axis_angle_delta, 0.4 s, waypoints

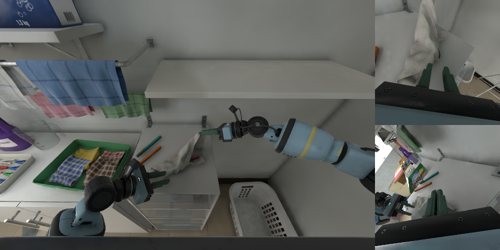R 539 -76 992, 26 87 -41, 77 -44 -45, 2. L 369 91 915, 44 -73 -52, -86 -51 0, 26. Base. Head 0 43. Camera 151 0 1398, 73 0 -68, 0 -100 0

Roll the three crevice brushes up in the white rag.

right position: 0.0 0.0 0.0; gripper: 0.5
left position: 0.8 -2.5 -1.5; rotation: -0.49 -0.26 0.83 6.2
base: 0.0 0.0 0.0
head: -0.1 0.0
